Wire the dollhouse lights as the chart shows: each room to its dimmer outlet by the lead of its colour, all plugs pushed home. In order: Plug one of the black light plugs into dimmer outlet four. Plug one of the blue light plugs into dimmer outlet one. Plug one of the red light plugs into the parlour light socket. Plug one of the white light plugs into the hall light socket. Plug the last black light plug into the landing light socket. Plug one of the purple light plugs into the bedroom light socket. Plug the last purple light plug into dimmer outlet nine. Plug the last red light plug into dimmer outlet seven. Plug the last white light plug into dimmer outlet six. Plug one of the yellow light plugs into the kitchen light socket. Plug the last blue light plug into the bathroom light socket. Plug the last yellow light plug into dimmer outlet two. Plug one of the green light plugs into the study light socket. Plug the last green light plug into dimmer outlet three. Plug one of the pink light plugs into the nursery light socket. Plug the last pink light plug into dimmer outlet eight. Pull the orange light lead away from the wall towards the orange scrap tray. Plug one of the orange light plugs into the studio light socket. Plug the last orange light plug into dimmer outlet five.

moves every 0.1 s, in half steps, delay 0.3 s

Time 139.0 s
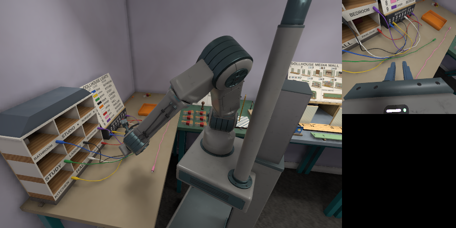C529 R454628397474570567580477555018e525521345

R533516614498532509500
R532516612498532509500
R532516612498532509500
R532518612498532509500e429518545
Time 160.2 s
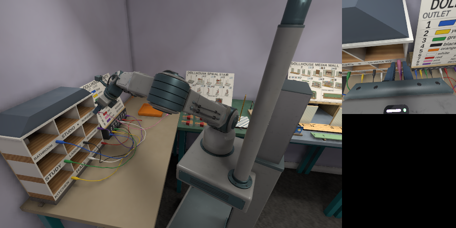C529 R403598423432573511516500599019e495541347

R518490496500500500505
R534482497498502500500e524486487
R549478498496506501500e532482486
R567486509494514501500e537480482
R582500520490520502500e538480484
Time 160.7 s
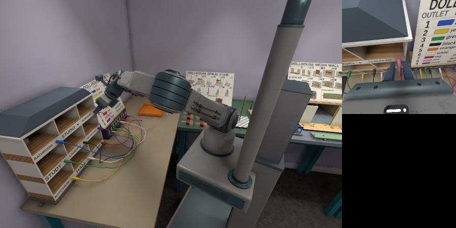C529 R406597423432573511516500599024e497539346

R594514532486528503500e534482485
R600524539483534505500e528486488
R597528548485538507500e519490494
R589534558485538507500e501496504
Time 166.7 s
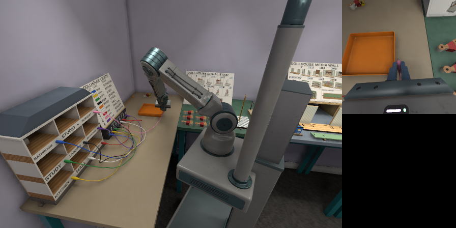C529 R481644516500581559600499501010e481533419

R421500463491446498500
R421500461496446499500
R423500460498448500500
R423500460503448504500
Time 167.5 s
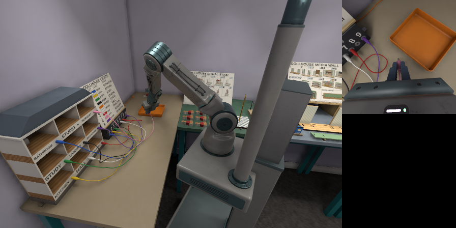C529 R451643501466586537573500568010e482531418

R433526491507450517500e471548528
R436530498508452519500
R441528500506458519500
R457520500505468515500
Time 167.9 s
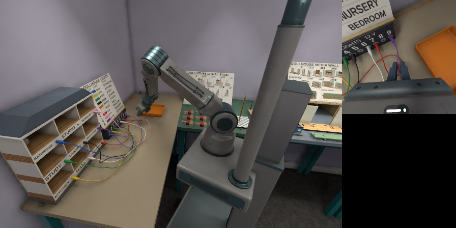C529 R436646496447581526544500590010e477538420

R473512499502478510500
R487506498501488506500
hold
hold
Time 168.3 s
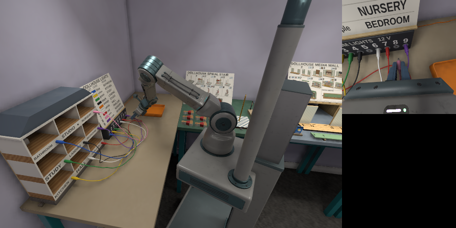C529 R425651496433573513519500598010e474546427

hold
R494498501
R486496503500502500500
R478496504
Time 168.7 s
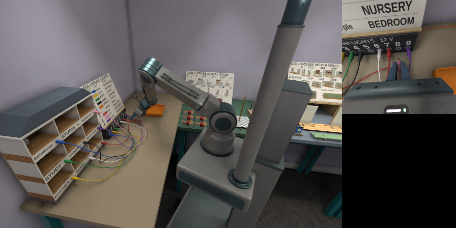C529 R424652495432572510515500599010e474547428

R473494507500502500500
R475496507500502500500
R476496505500502500500e493510493
R480500502
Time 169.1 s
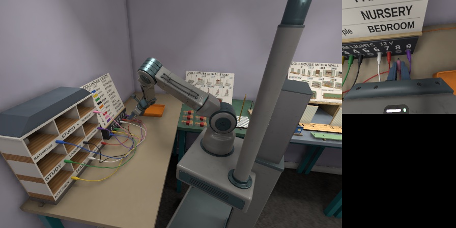C529 R420651496432572511516500599010e474548428

R482500504
R485500505
R483498505
R478500504
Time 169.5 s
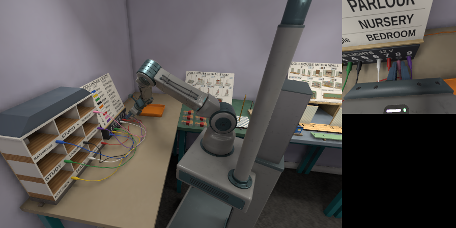C529 R416651497432572512517501599010e473549427

R476500505
R475500505
R476500505
hold
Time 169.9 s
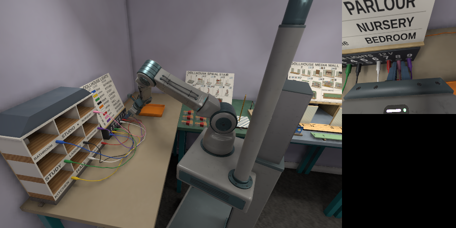C529 R415651497433573511517501598010e473550427

R480500504
hold
hold
R492500502
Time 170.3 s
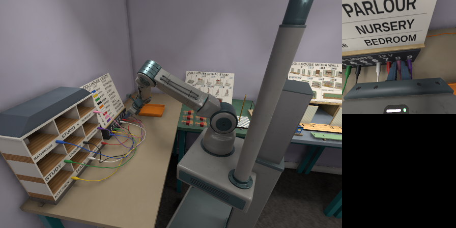C529 R414651497433574511517501598010e473550427

R502500500
R504500499
R502500500500500502510
R502500500500500500508
hold
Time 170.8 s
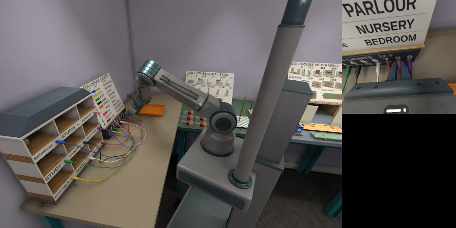C529 R414651497432572512517500598010e473550427

hold
R502498502
hold
hold
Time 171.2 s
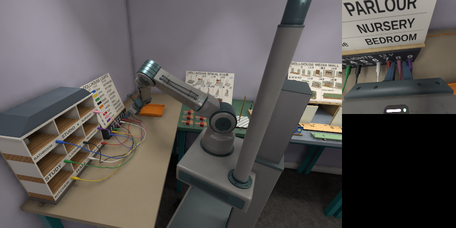C529 R414651497432572512517500598018e473550427

R500500498
hold
hold
hold
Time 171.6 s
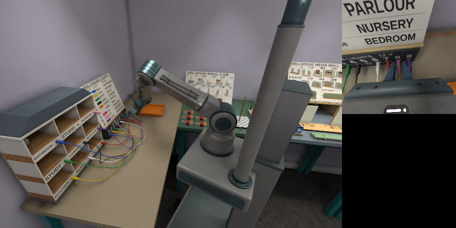C529 R415650497432572512518500598018e473549427

R506496499
R516488497500500500509
R534476495
R548464495500504500500
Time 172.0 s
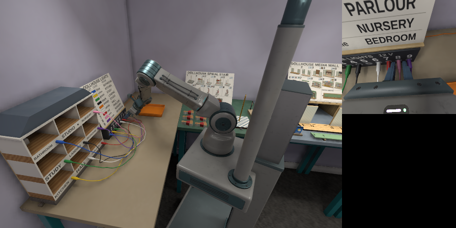C529 R415650497432572512518500598018e473549427

R565454497500512500500e524450479
R573446500500518500500e531442473
R578440503500522500500e537436470
R576440505500524500500e542436473
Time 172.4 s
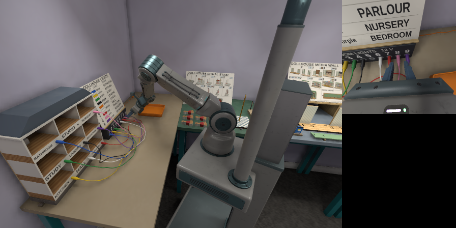C529 R424644496432572514521500598027e477541425

R562452504500522500500e536448477
R541470502500516498500e526466485
R518486500e513484491
hold
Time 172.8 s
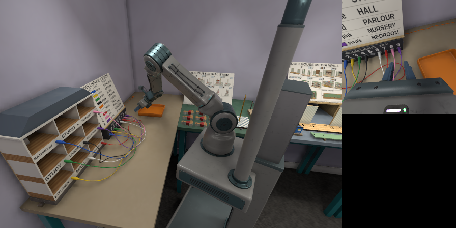C529 R439632497435572525536500593027e484529419

hold
hold
hold
B501500499
B505500489
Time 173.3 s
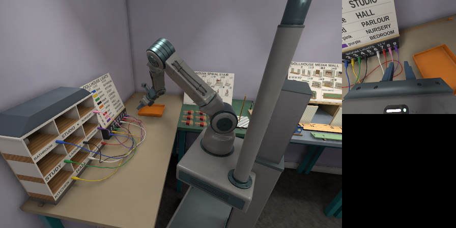C529 R441631497437573527539500592027e486527418

B513500472
R501502504 B523499451
R501502506 B530498438
B532498434
R503500501 B528498442
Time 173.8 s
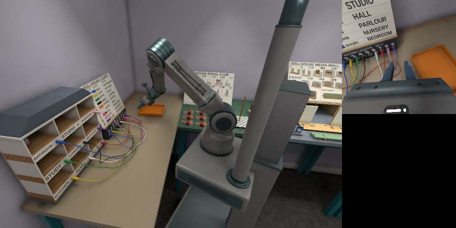C529 R443630504438573530543500590027e484527426

R502498499 B521499456
R501498497 B512499476
R498498496
R497498495
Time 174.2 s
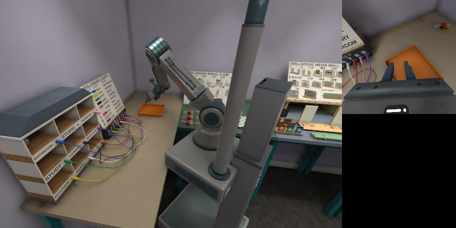C529 R454631532444573540558500582027e481527446

hold
hold
hold
R500500500
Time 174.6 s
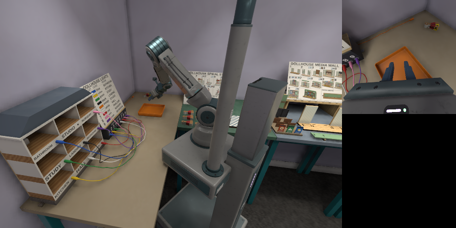C529 R456630535445573541560500580027e481527448

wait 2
R489502510500502500497
R473506522500504500500
R448514540500508500500
R430518553500510500500e470542516
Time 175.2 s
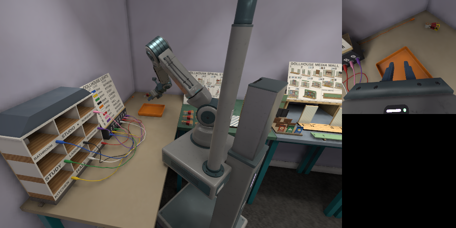C529 R456631535445573541560500580027e480527448

R416520561500512500500e465552521
R411520566500512500500e467558524
R408520567501512502500
R410522566501514502500
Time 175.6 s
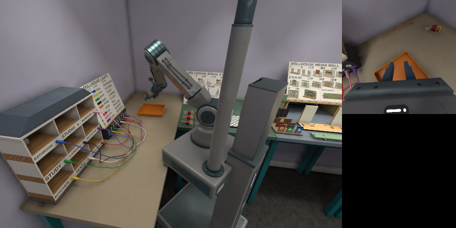C529 R445633543447573544564500577024e475535451

R411524559503514501500
R414526551502512499500e472572526
R415528540500510500500e469578519
R418530532500510500500
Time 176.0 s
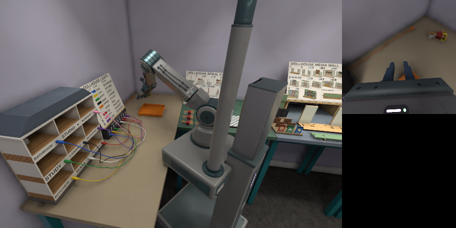C529 R426638556451573548571500571024e470547458

R423532525501510502500
R430530520501510502500
R447524514
R462516509502504499500
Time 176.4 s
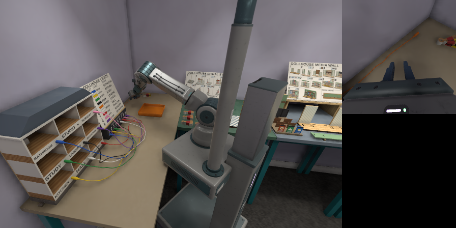C529 R409644564455573552576500565024e464564461

R483506506
hold
R500498500
hold
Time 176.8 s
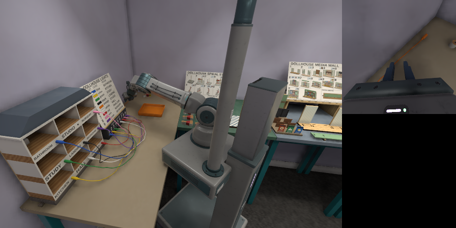C529 R400649567458573554579500562024e462575461

hold
hold
R493506499
R486514498
R478524495
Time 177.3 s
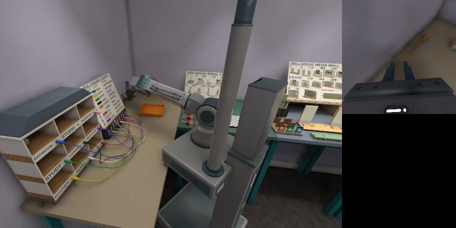C529 R399649567458572554579499562024e462575461

R476528496
R483532497
R491528500
R496518502
